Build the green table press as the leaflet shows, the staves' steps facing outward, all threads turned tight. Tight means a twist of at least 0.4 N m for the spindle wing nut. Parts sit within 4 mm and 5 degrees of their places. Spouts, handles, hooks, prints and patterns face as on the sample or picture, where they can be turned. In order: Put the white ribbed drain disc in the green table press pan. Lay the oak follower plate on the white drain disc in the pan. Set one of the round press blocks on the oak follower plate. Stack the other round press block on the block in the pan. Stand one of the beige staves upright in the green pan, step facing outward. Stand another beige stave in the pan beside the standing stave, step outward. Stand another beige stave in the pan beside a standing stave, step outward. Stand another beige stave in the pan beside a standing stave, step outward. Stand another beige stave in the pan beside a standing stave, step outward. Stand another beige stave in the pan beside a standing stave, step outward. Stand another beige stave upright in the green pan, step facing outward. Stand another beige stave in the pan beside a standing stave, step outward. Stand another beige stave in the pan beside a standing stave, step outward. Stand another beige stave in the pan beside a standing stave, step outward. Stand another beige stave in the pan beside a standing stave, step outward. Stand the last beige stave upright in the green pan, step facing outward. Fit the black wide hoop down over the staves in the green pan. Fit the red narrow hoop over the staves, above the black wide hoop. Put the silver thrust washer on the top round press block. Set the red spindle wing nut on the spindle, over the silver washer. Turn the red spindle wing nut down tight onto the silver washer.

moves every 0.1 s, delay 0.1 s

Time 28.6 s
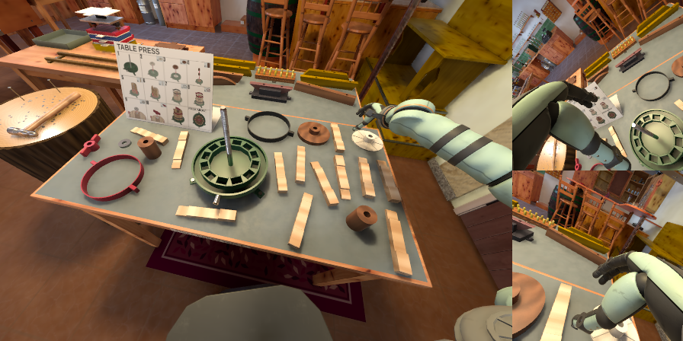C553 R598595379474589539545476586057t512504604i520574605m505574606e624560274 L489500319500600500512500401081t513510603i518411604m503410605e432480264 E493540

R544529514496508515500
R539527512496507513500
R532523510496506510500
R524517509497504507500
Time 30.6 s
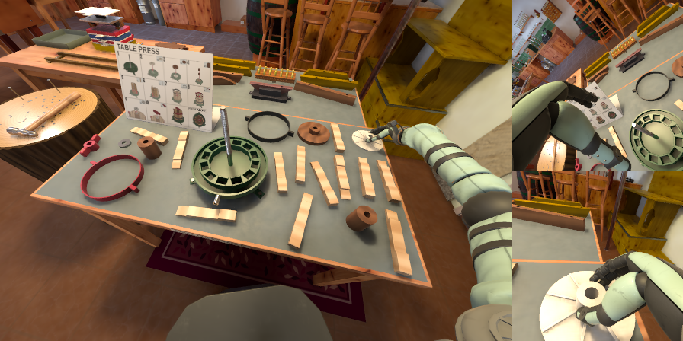C553 R624618385455581537563499578034t513514605i520562605m505561606e615572281 L489500319500600500512500401081t513510603i518411604m503410605e432480264 E493540

R502502502500500501500t500499500i500494500
R502500502t500506499i500498499m500496498
R502498502499500501500t501517496i499494498m500491497
R500493501499499501500t502521496i499494498m500490498
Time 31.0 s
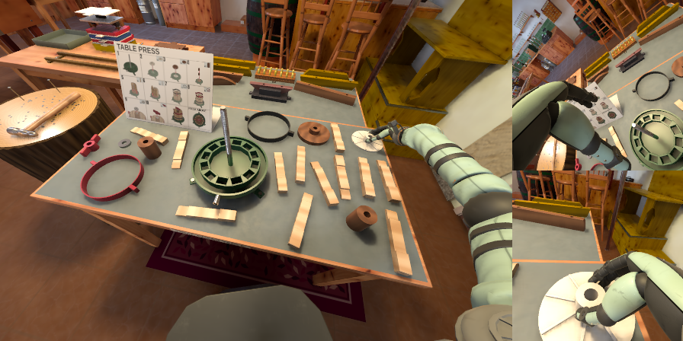C553 R624618385454581538563500577033t513513605i520558606m505559605e616571281 L489500319500600500512500401081t513510603i518411604m503410605e432480264 E493540

R496487500500497501500t502519496
R488483498500494501500i499493498m500490497
R481480495500492502500t501520495i499491498m499488496
R472479492500489503500t502522494i499490497m499487495
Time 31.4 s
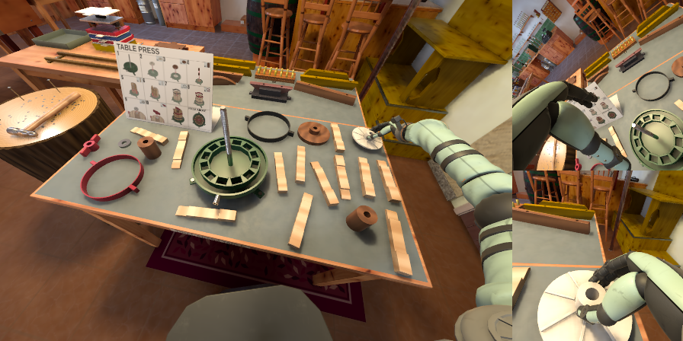C553 R620612383452580535559501580029t513516604i520558605m506558606e618569279 L489500319500600500512500401081t513510603i518411604m503410605e431480264 E493540

R464479490500486503500t502524493i499489497m499486494
R460479489500485503500
R458480487499485504500m500487495
R457479487499485504500
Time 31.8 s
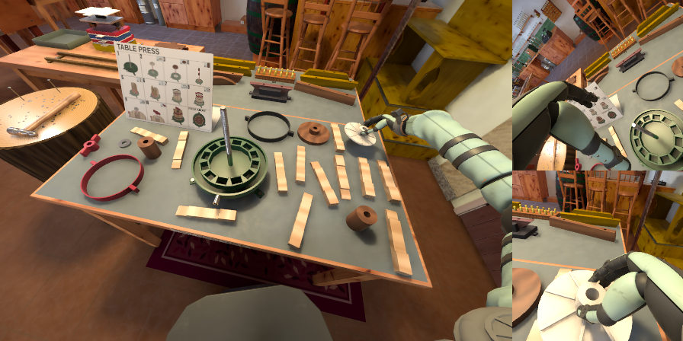C553 R604602378443578525543503590029t513516604i520558605m505558605e623565274 L489500319500600500512500401081t513510603i518411604m503410605e432480264 E493540

R457479488500486503500e506485495
R456479487500486502500
R457478487500486502500
R457478488500486502500
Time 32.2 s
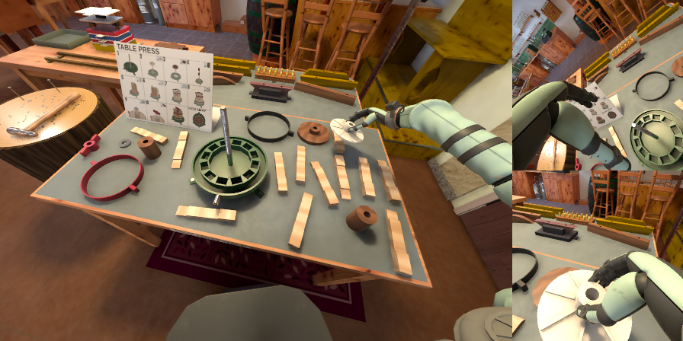C553 R584593371437576512523504597029t513516604i521558605m505558605e624560273 L489500319500600500512500401081t513510603i518411604m503410605e432480264 E493540

R457477488500486502500
R457476488500487502500
R458476489500487502500
R458476489500486501500
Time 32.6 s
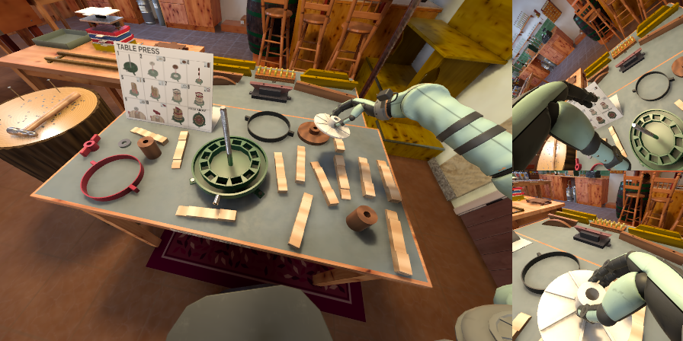C553 R565582365434575499503504600029t513516604i521558605m505558605e623558276 L489500319500600500512500401081t513510603i518411604m503410605e432480264 E493540

R457476489501486501500
R458475489501487501500
R458475489500487501500
R458475489500487500500
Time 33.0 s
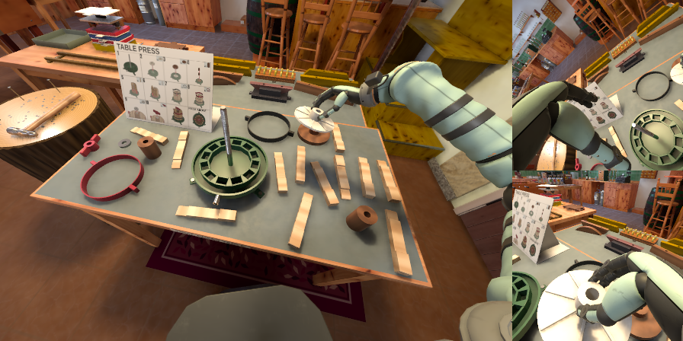C553 R545571359435575486483503598029t513516604i521558605m505558605e618556283 L489500319500600500512500401081t513510603i518411604m503410605e432480264 E493540

R458475489501487500500
R457475489501487500500
R457477490501486500500
R456478490501487499500
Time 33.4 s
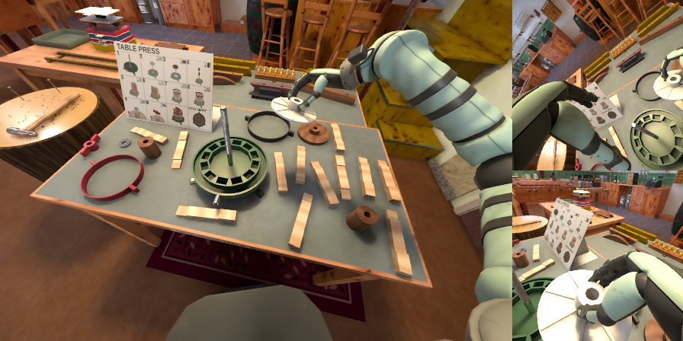C553 R526560353439575474463502593029t513516604i521558605m505558605e610553292 L489500319500600500512500401081t513510603i518411604m503410605e432480264 E493540

R455479489501487499500
R454481489502487499500
R454485489502489499500
R455491489502490498500
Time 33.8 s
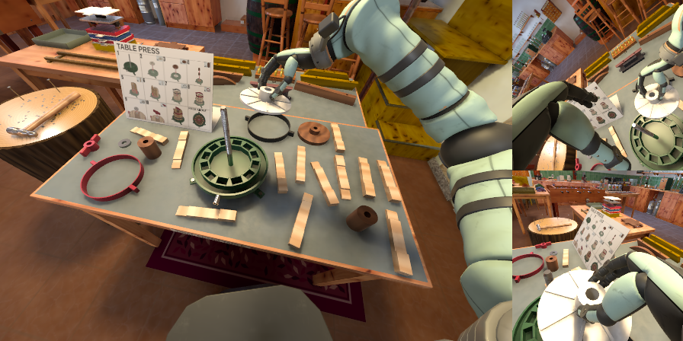C553 R505551347448577464445501583029t513516604i521558605m505558605e595549303 L490500319500600500512500401081t513510603i518411604m503410605e432480264 E493540

R458497490502491498500
R466501492502493499500
R475505494502496499500
R486506497501498499500
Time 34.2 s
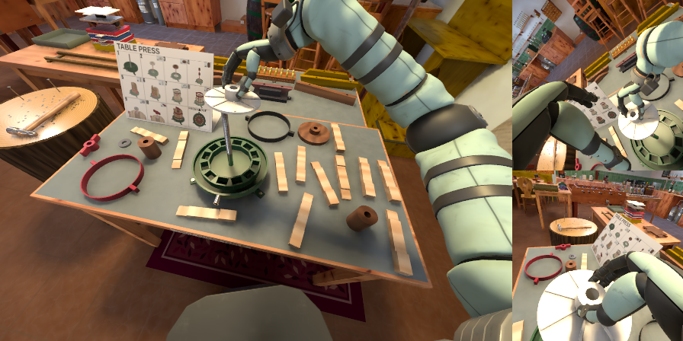C553 R487548342455580460434501575029t513516604i521558605m505558605e581546309 L490500319500600500512500401081t513510603i518411604m503410605e432479264 E493540

R494505500
hold
hold
Rt501524493m500486494
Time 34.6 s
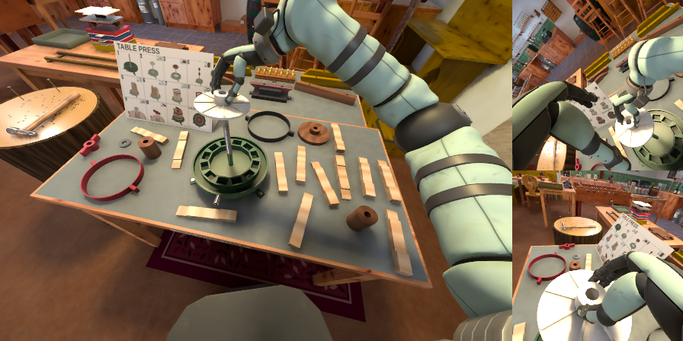C553 R482550340457581460433501574029t513516604i521558605m505558605e578547310 L490500319500600500512500401081t513510603i518411604m503410605e432479264 E493540

hold
hold
hold
R501500501
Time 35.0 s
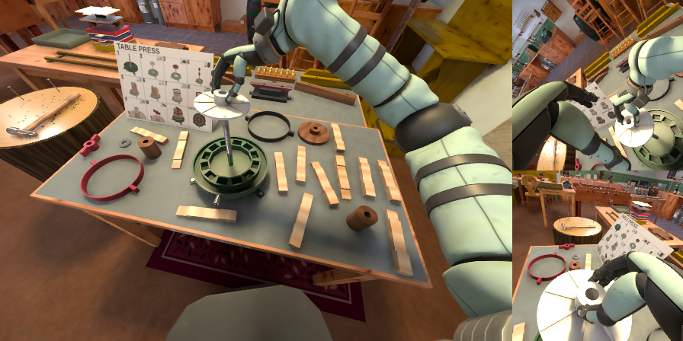C553 R483550340457581460433501574029t513516604i521558605m506558605e578547310 L490500319500600500512500401081t513510603i518411604m503410605e432479264 E493540

hold
R501500501
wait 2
R501500501503500498500
R500500501505500496500
R499500501506500495500
R499501501506500495500
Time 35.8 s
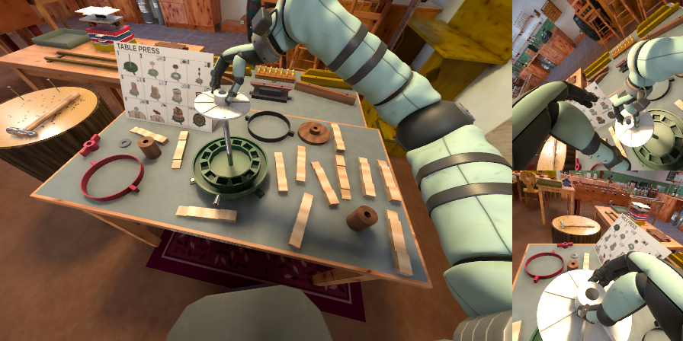C553 R482550340459584463433500574029t513516604i521558605m506558605e578545310 L490500319500600500512500401081t513510603i518411604m503410605e432479264 E493540

R500503501
R501505501501500499500
R502507501
R502510501
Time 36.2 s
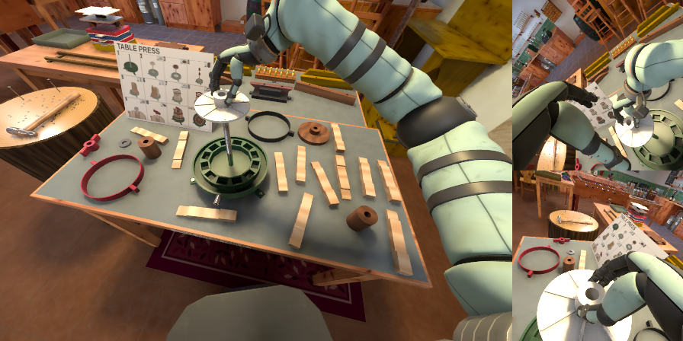C553 R482551341464588468433499574029t513516604i521558605m506558605e577544310 L490500319500600500512500401081t513510603i518411604m503410605e432479264 E493540

R501514501
R500519502
R501527502
R501534502
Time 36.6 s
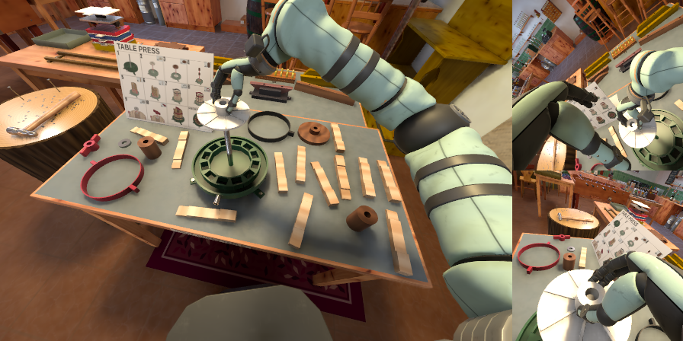C553 R482558341464588468433499574029t513516604i521558605m506558605e578548310 L490500319500600500512500401081t513510603i518411604m503410605e432479264 E493540

R501538501
R501539501
R501538501
R501538501
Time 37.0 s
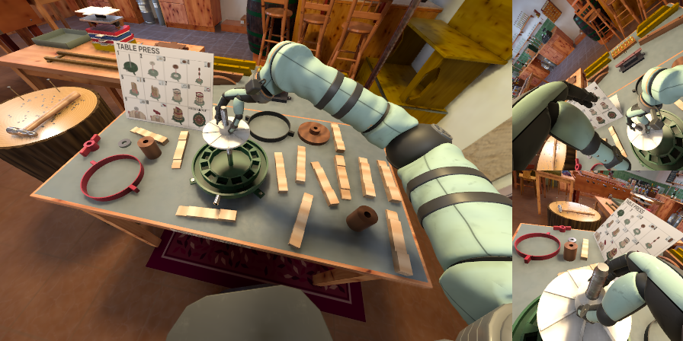C553 R482574341464588468433499574029t513516604i521558605m506558605e579558308 L490500319500600500512500401081t513510603i518411604m503410605e432479264 E493540

R501539501
R501539502
R501538502
R502537501
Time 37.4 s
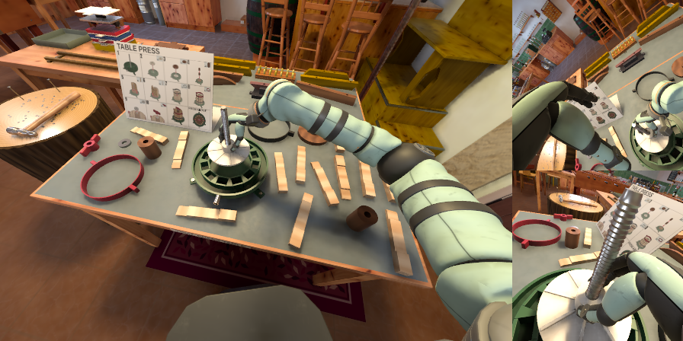C553 R482591341464587468433499574029t513516604i521558605m506558605e580568306 L490500319500600500512500401081t513510603i518411604m503410605e432479264 E493540

R502531501
R501524501t502524493i498491498
R501516501
R501509501
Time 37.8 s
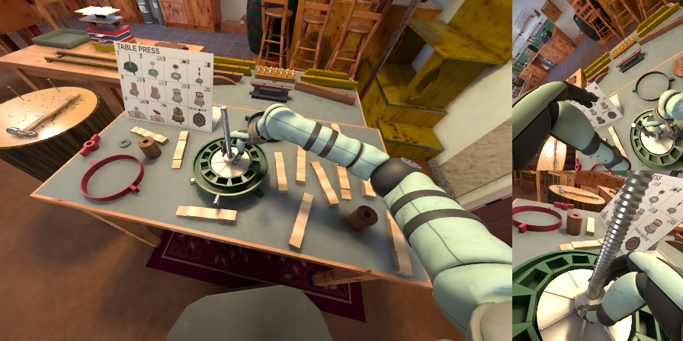C553 R482605340464587468433499574029t513516604i521558605m506558605e579576303 L490500319500600500512500401081t513510603i518411604m503410605e432479264 E493540

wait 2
R501501502t501519496i499493499m499489496
R501500502t500506499i500498500m499496499
Rt500499500i500501500m500501500
R501500502t500499500i500501500
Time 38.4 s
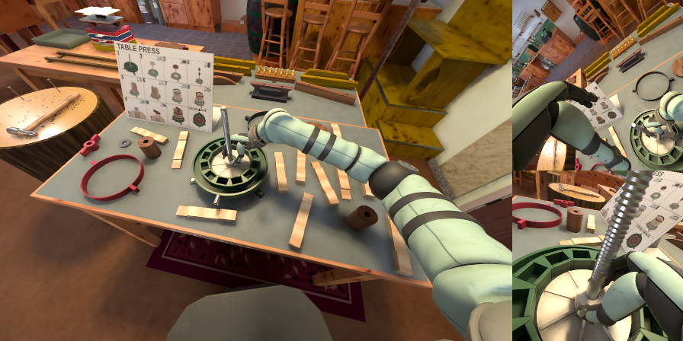C553 R482607341464588468433499574030t514515605i521558606m506558605e579577302 L490500319500600500512500401081t513510603i518411604m503410605e432480264 E493540

R503498503t500499500i500502500m501502500
R505495505t500498500i500503500m500502500
R509491508t500495500i500506500m500507500
R513487512t499490499i499513499m500512499
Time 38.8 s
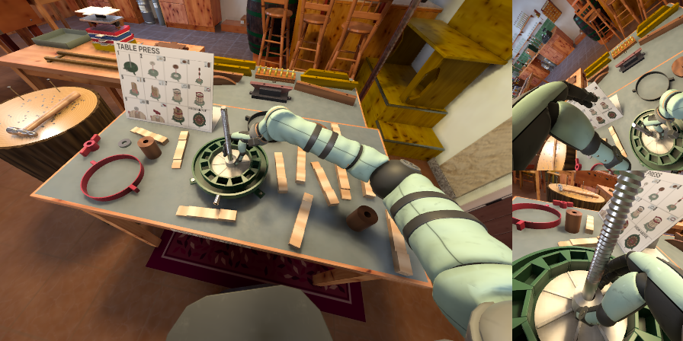C553 R484605342464588468433499574036t514513605i521561606m506561605e580576303 L490500319500600500512500401081t513510603i518411604m503410605e432479264 E493540

R519486515500501500500t499487500i499515500m499515500
R525486518500503501500t499491500
R532490521500507501500t500496500
R537494522500510501500
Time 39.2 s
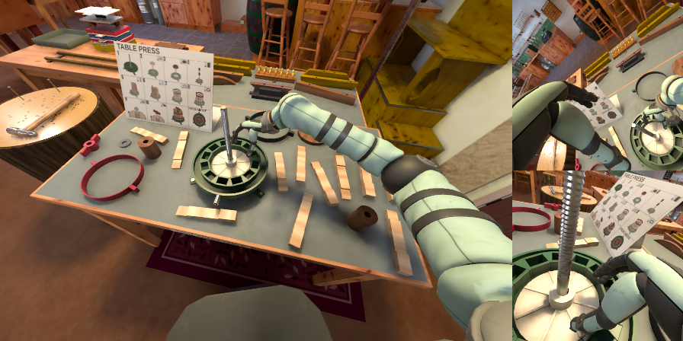C553 R493598348462587470435498576062t513501605i520576606m506576605e584572303 L490500319500600500512500401081t513510603i518411604m503410605e432479264 E493540

R542498523500513501500
R545501525501516501500
R546503525500516502500
R545503526500516502500
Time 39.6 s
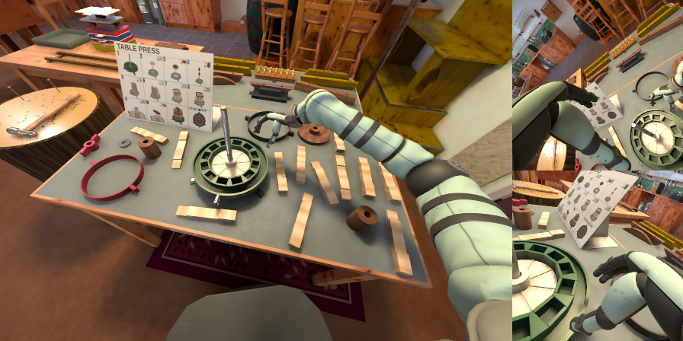C553 R511597359455587479453497588063t513501604i520577606m505577605e595570299 L490500319500600500512500401081t513510603i518411604m503410605e432480264 E493540

R545503527500517502500
R545503527500517502500
R545504527499517502500
R544507527499517502500
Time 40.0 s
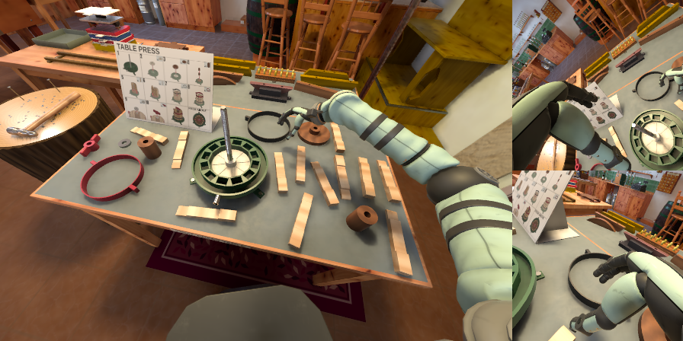C553 R531598370448585491477496597063t513501604i520577606m505577605e603569294 L490500319500600500512500401081t513510603i518411604m503410605e432480264 E493540

R543508527499517502500
R544510527499517502500
R543513527499516502500
R541515526499516503500
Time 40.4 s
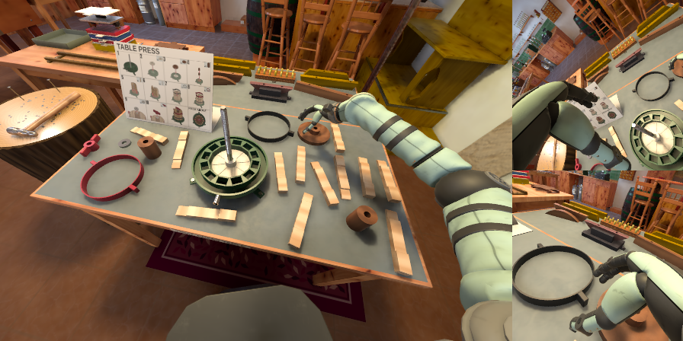C553 R550601382444583504503498600063t513501604i520577606m505577605e606569291 L489500319500600500512500401081t513510603i518411604m503410605e432480264 E493540

R535516523499514502500
R529515519499511501500
R521512514499508501500
R514509509500505501500
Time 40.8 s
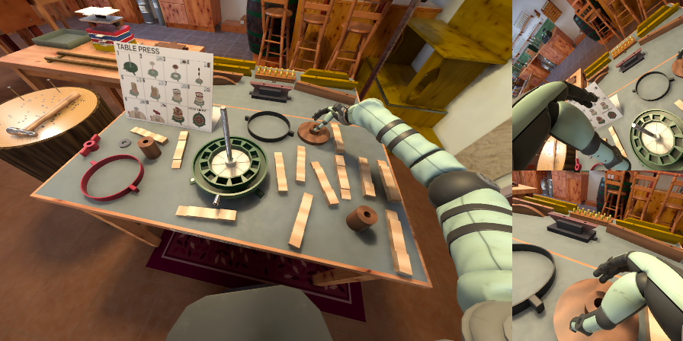C553 R564607391443581513522500597063t513501604i520577606m505577605e604571292 L489500319500600500512500401081t513510603i518411604m503410605e432480264 E493540

R507505505500503500500
hold
R501501503
hold
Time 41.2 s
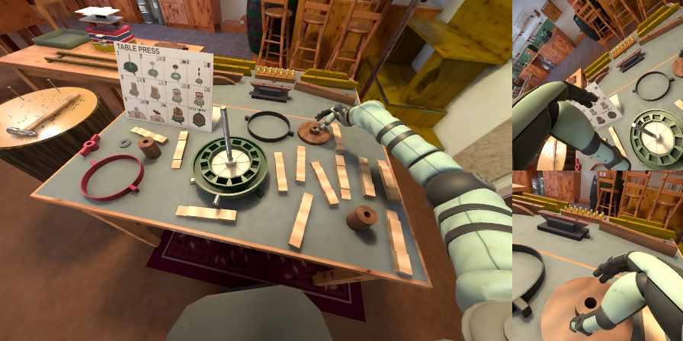C553 R566609392443581515526500597063t513501604i520577606m505577605e603572292 L489500319500600500512500401081t513510603i518411604m503410605e432480264 E493540

R501503503t500504500i500498500m500497500
R501509503t500506500i500496500m500495500
R502515504
R502517504t500506500i500496500m500495500
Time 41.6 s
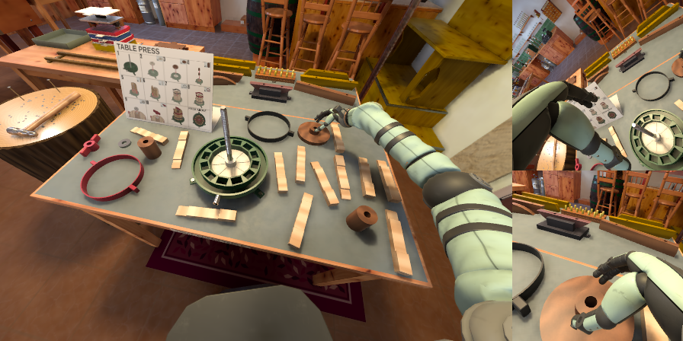C553 R566611393443581515526500597056t513505604i520575606m505573606e603572293 L489500319500600500512500401081t513510603i518411604m503410605e432480264 E493540

R502516503t500505500i500496500m500495500
R501511502t500505500i500496500m500495500
R502506502t500505500i500496500m500495500
Ri500496500m500495500
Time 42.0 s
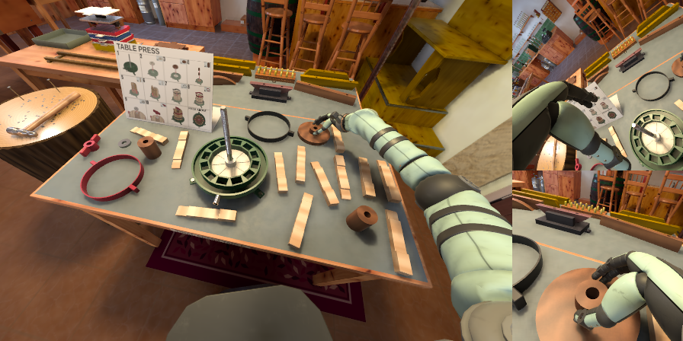C553 R566616393443581515526500597046t513511604i520570606m505568606e601575293 L489500319500600500512500401081t513510603i518411604m503410605e432480264 E493540

Rt499504500i500496500m500494500
Rt499504500i500495500m500494500
Rt499500500i500495500m500499500
Rt500499500i500494500
R501500502t500506499i500497499m500496498
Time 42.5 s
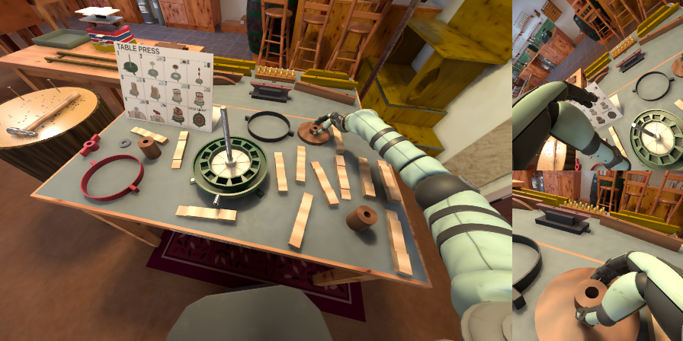C553 R567616393443581515526500597038t513513605i520565606m505564606e600575293 L489500319500600500512500401081t513510603i518411604m503410605e432480264 E493540

R501497502t501520496i499492498m500490497
R499491501t503532491i499487497m499485495
R496485499500499500500t504533490i499485497m499484495
R490480494500498500500t504533489i499484496m499483494
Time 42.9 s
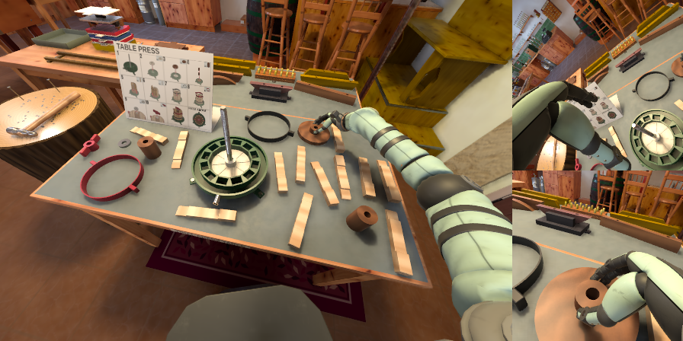C553 R566614392443581515526500597035t512515604i520563605m505563605e601574292 L489500319500600500512500401081t513510603i518411604m503410605e432479264 E493540

R483475489500497500500m500482494
R475473485500496501500
R469472481500495501500
R466472478501495500500
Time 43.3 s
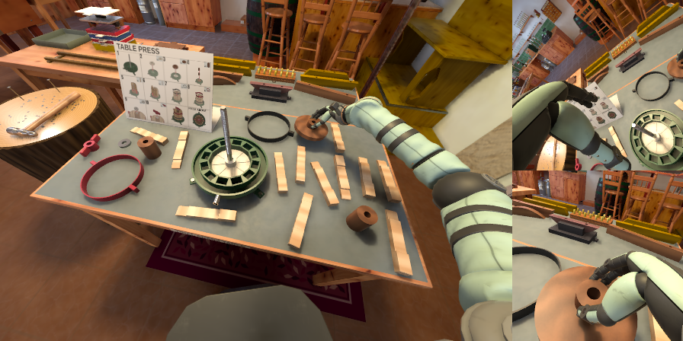C553 R558603387443581513522500598034t513516604i521562605m505563605e606570291 L489500319500600500512500401081t513510603i518411604m503410605e432480264 E493540

R464473477501495500500
R463474476500494501500
R463474475500494501500
R463477474500495501500
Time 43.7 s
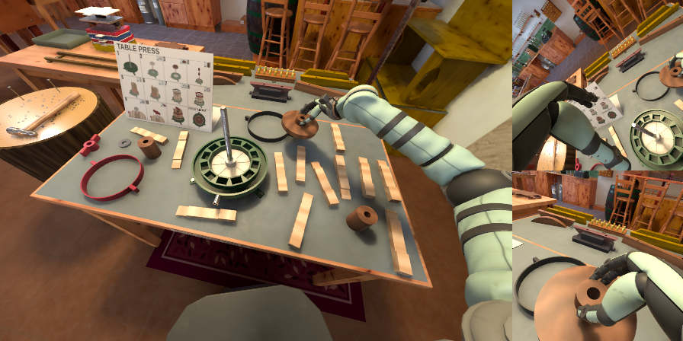C553 R542591376442581510515498599033t513516604i521562605m505563605e609566290 L489500319500600500512500401081t513510603i518411604m503410605e432480264 E493540

R463479474500495501500
R467483476500495500500
R472488480500496500500
R481492486500497501500
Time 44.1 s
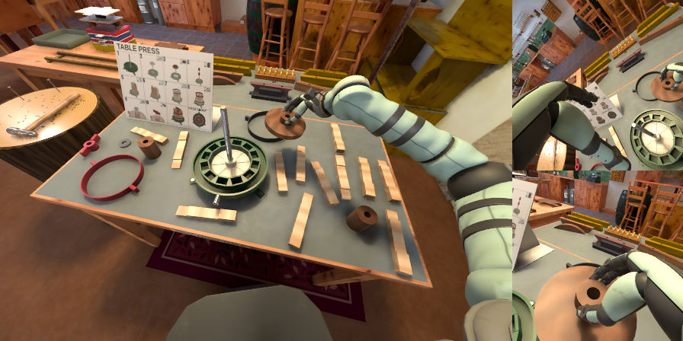C553 R526582364441581507508497600033t513516604i521562605m505563605e607563292 L489500319500600500512500401081t513510603i518411604m503410605e432480264 E493540

R488495491
R495498496
R499500500499499500500
hold
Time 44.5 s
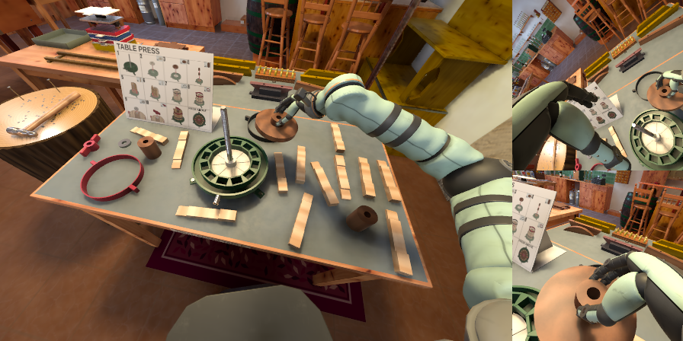C553 R519579359441580505506497600033t513516604i521562605m505563605e606563294 L490500319500600500512500401081t513510603i518411604m503410605e432480264 E493540

hold
R502499501
R502494501e498492500 L502494500e492492493
R501485500501500500500e496484498 L502485498501500500500e493483489
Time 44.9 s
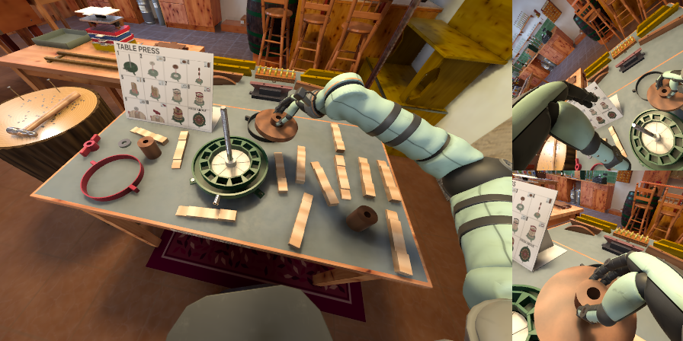C553 R519579359441581504505498600033t513516604i521562605m505563605e606562294 L490500319500600500512500401081t513510603i518411604m503410605e432480264 E493540

R501477499e495478496 L502478497e493477487
R502474500e494476497 L501474499e495476489
R502476502e493476497 L501475502e496477490
R501482503e494479497 L502481504e494479492
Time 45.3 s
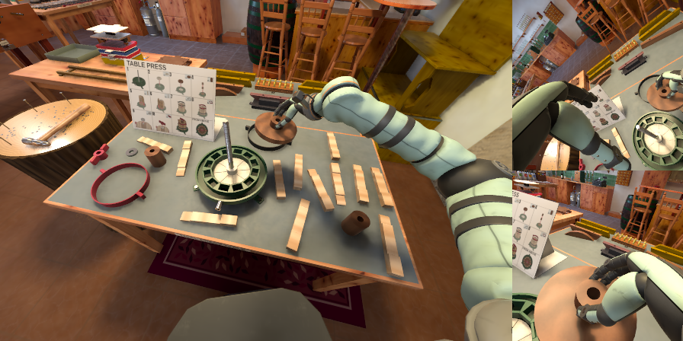C551 R519578364441581505505497600033t513516604i521562605m505563605e604563297 L489499322500600501512501401081t513510603i518411604m503410605e433480265 E493540

R501483503e494480496 L501483505e493480493
R501483502e494479496 L501482504e493479492
R501483501e494479496 L501482503e493479493
R501486501e494481496 L501485503e492481494
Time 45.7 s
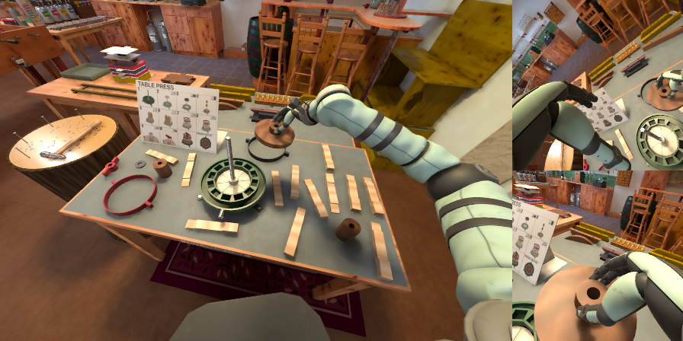C548 R518581370441581505504497600033t513516604i521562605m505563605e601565301 L488502329500600501512501401081t513510603i518411604m503410605e434482269 E493540

R501493502e494486497 L502491504499500500500e490484496
R501500503499500500500e495495499 L502499505
L501502505
hold
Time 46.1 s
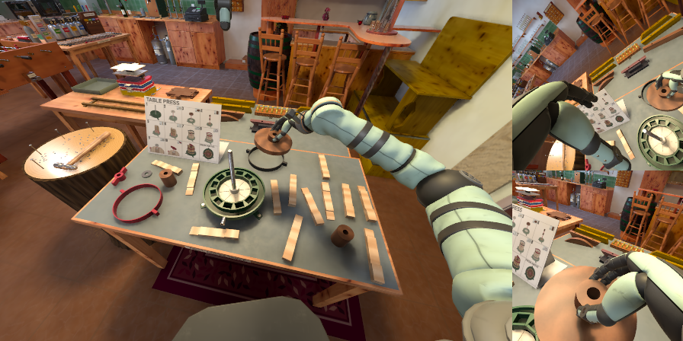C546 R517586375441581505504497600033t513516604i521562605m505563605e599569304 L488506334500600500512500401081t513510603i518411604m503410605e433485274 E493540

hold
hold
R497496498500499500500
R492494496500498499500
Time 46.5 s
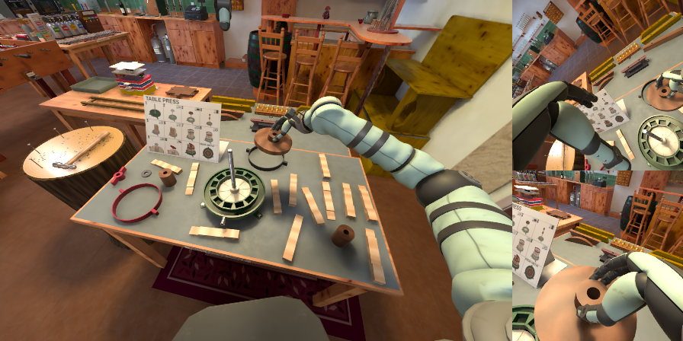C546 R517585374441581505505498600033t513516604i521562605m505563605e599569303 L488506334500600500512500401081t513510603i518411604m503410605e434485273 E493540

R485490494499496498500i497485496
R479486491499494497500
R472483487499492497500
R466481484499490496500
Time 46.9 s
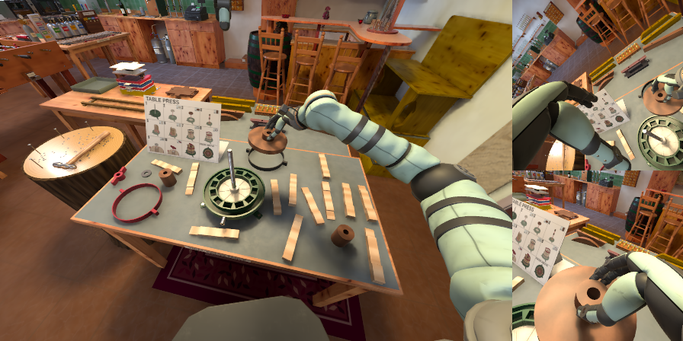C546 R510581371443582501499498600034t513516604i521562605m505563605e596566306 L488506334500600500512500401081t513510603i518411604m503410605e433485274 E493540

R463482482500489496500
R462485482500489497500
R464492483500489497500
R467498484500490497500
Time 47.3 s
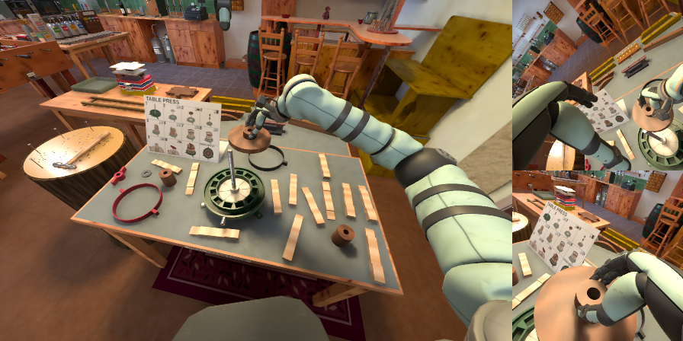C546 R494574362449586491483499598034t513516604i520562605m505563605e586561312 L488506334500600500512500401081t513510603i518411604m503410605e434485274 E493540

R474502487500492498500
R481505491500494499500
R489505496500496500500
R496504499
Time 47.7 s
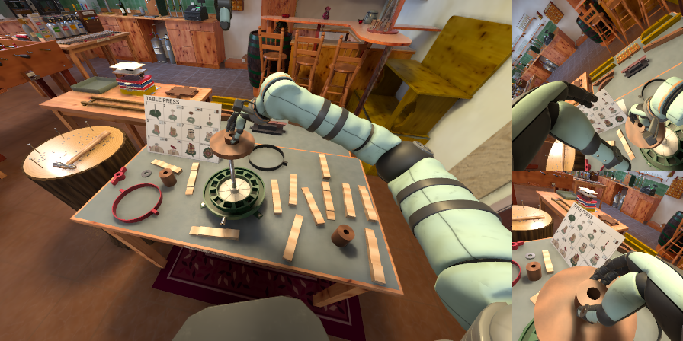C546 R482575356454588486470500595034t513516604i520562605m505563605e577560315 L488506334500600500512500401081t513510603i518411604m503410605e434485274 E493540

R500503500
hold
hold
hold
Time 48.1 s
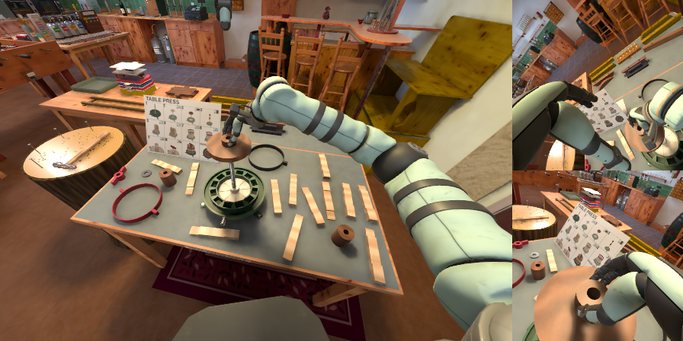C546 R480576355454587485469500595034t513516604i520562605m505563605e576561315 L488506334500600500512500401081t513510603i518411604m503410605e434485274 E493540

R500503502500499499500
R500505502501499499500
R501505502501500499500
R501505502
R501506502t501532488i497485496m501483494
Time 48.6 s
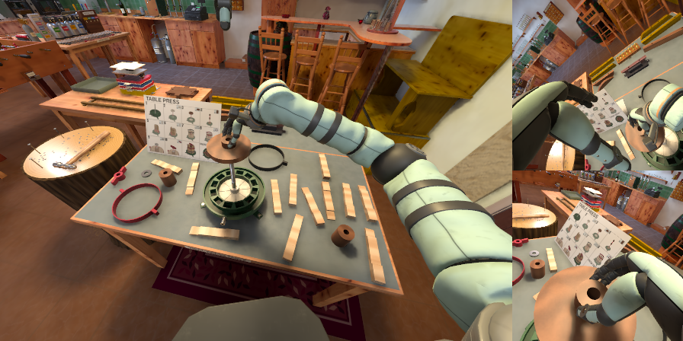C546 R480578355455588486468499595034t513516604i520562605m505563605e576561315 L488506334500600500512500401081t513510603i518411604m503410605e434485274 E493540

R502509501
R501514501
R501520502
R501528502
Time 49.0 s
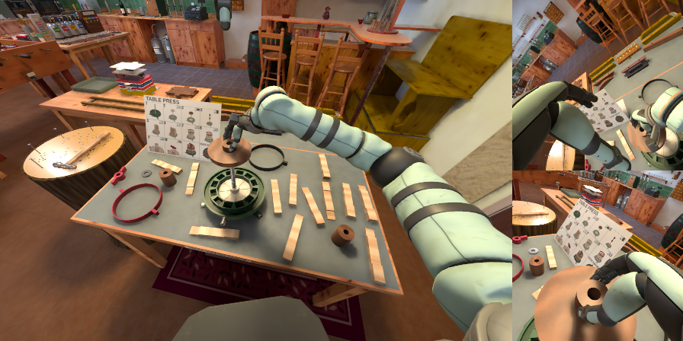C546 R480582355455588486468499595034t512516604i520562605m506563605e576564314 L488506334500600500512500401081t513510603i518411604m503410605e434485274 E493540

R501535501
R501539501
R501539502
R501539501
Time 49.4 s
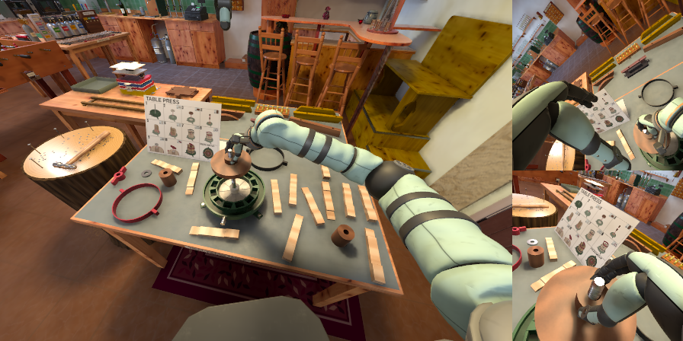C546 R480597355455588486468499595034t512516604i519562605m506563605e576573312 L488506334500600500512500401081t513510603i518411604m503410605e434485274 E493540

R502539501t504532489m499483495
R502539502
R501538502
R501533501
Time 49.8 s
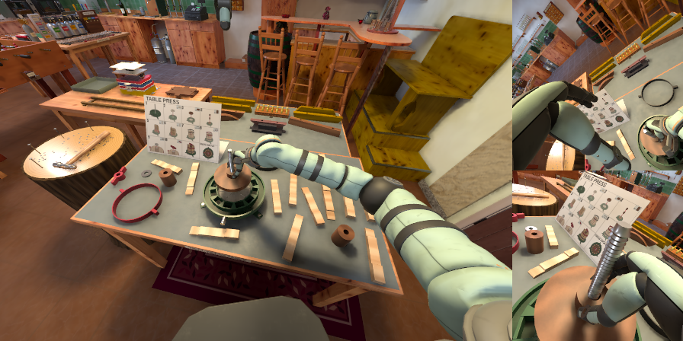C546 R480614355455588486468499595034t512516604i519562605m506563605e576582308 L488506334500600500512500401081t513510603i518411604m503410605e434485274 E493540

R501525501
R501516502
R501509501
R501504501
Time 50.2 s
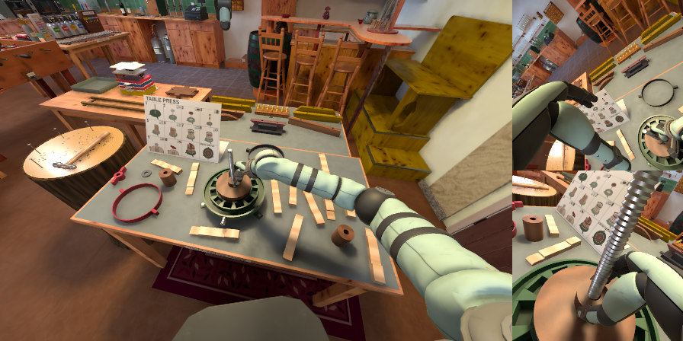C546 R480626355455588486468499595034t513516604i519562605m506563605e574588305 L488506334500600500512500401081t513510603i518411604m503410605e434485274 E493540

hold
hold
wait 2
Li501500500
Lm501500500
